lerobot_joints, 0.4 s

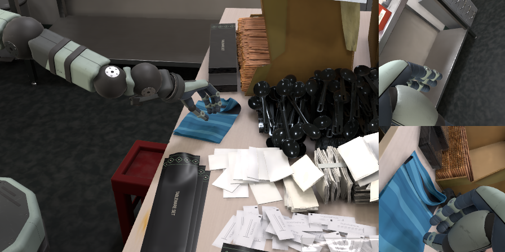R joints 125 81 -25 29 -45 -28 -59, 353 -808 39, 24 -40 -88, 97 9 22, 10, tips 12 28 105, 17 51 106, 3 51 106, -11 51 102. L joints 142 -5 47 89 46 -15 5, 552 -14 171, 0 0 -100, -100 0 0, 81, tips 13 10 103, 18 -89 104, 3 -89 105, -11 -90 102. Torso joints 574. Camera -459 -1480 725, 61 55 -56, 63 -77 -7
{"right_j1.pos": 124.8, "right_j2.pos": 80.9, "right_j3.pos": -25.0, "right_j4.pos": 28.9, "right_j5.pos": -45.5, "right_j6.pos": -28.1, "right_j7.pos": -58.9, "right_grip.pos": 12, "right_thumb_x.pos": 12.4, "right_thumb_y.pos": 28.2, "right_thumb_z.pos": 104.6, "right_index_x.pos": 17.4, "right_index_y.pos": 50.6, "right_index_z.pos": 105.6, "right_middle_x.pos": 3.3, "right_middle_y.pos": 51.2, "right_middle_z.pos": 105.6, "right_ring_x.pos": -10.6, "right_ring_y.pos": 51.4, "right_ring_z.pos": 102.2, "left_j1.pos": 141.8, "left_j2.pos": -5.1, "left_j3.pos": 46.8, "left_j4.pos": 89.3, "left_j5.pos": 45.6, "left_j6.pos": -15.2, "left_j7.pos": 4.8, "left_grip.pos": 100, "left_thumb_x.pos": 12.6, "left_thumb_y.pos": 10.3, "left_thumb_z.pos": 103.3, "left_index_x.pos": 17.8, "left_index_y.pos": -89.0, "left_index_z.pos": 104.3, "left_middle_x.pos": 3.4, "left_middle_y.pos": -89.5, "left_middle_z.pos": 105.3, "left_ring_x.pos": -10.6, "left_ring_y.pos": -90.1, "left_ring_z.pos": 102.1, "t1.pos": 573.8}

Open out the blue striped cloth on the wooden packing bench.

{"right_j1.pos": 127.6, "right_j2.pos": 68.4, "right_j3.pos": -51.5, "right_j4.pos": 42.4, "right_j5.pos": -48.4, "right_j6.pos": -4.5, "right_j7.pos": -45.2, "right_grip.pos": 29, "right_thumb_x.pos": 12.4, "right_thumb_y.pos": 20.7, "right_thumb_z.pos": 104.6, "right_index_x.pos": 17.4, "right_index_y.pos": 58.1, "right_index_z.pos": 105.6, "right_middle_x.pos": 3.3, "right_middle_y.pos": 57.5, "right_middle_z.pos": 105.5, "right_ring_x.pos": -10.6, "right_ring_y.pos": 58.7, "right_ring_z.pos": 102.3, "left_j1.pos": 141.8, "left_j2.pos": -5.0, "left_j3.pos": 46.8, "left_j4.pos": 89.3, "left_j5.pos": 45.6, "left_j6.pos": -15.2, "left_j7.pos": 4.7, "left_grip.pos": 100, "left_thumb_x.pos": 12.6, "left_thumb_y.pos": 10.3, "left_thumb_z.pos": 103.3, "left_index_x.pos": 17.8, "left_index_y.pos": -89.0, "left_index_z.pos": 104.3, "left_middle_x.pos": 3.4, "left_middle_y.pos": -89.5, "left_middle_z.pos": 105.3, "left_ring_x.pos": -10.6, "left_ring_y.pos": -90.1, "left_ring_z.pos": 102.1, "t1.pos": 573.8}
